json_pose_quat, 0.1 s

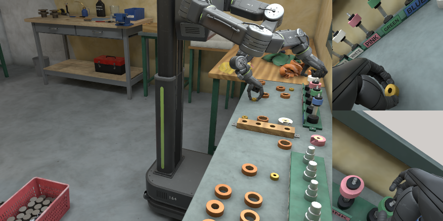R 586 -25 163, 3 17 -99, 100 -8 2, 26, tips 13 13 91, 13 66 92, 5 37 62, -9 34 56, -18 33 50. L 350 -3 17, -1 -1 -100, -97 -25 1, 19, tips 13 -24 104, 20 -55 105, 6 -56 105, -8 -34 48, -18 -34 44. Base. Camera 442 -1351 563, -35 83 -43, 92 39 0
{"right": {"position": [0.586, -0.025, 0.163], "rotation": [0.051, -0.733, -0.674, -0.069], "gripper": 0.026, "thumb": [0.013, 0.013, 0.091], "index": [0.013, 0.066, 0.092], "middle": [0.005, 0.037, 0.062], "ring": [-0.009, 0.034, 0.056], "little": [-0.018, 0.033, 0.050]}, "left": {"position": [0.350, -0.003, 0.017], "rotation": [0.004, 0.791, -0.612, 0.000], "gripper": 0.019, "thumb": [0.013, -0.024, 0.104], "index": [0.020, -0.055, 0.105], "middle": [0.006, -0.056, 0.105], "ring": [-0.008, -0.034, 0.048], "little": [-0.018, -0.034, 0.044]}, "base": [0.000, 0.000, 0.000]}

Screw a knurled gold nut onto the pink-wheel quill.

{"right": {"position": [0.571, -0.101, 0.159], "rotation": [0.042, -0.774, -0.629, -0.061], "ring": [-0.009, 0.034, 0.055]}, "left": {"position": [0.369, 0.001, 0.045], "rotation": [0.004, 0.791, -0.612, -0.001], "gripper": 0.004, "thumb": [0.014, -0.040, 0.099], "index": [0.019, -0.047, 0.102], "middle": [0.005, -0.048, 0.102], "little": [-0.018, -0.034, 0.043]}}
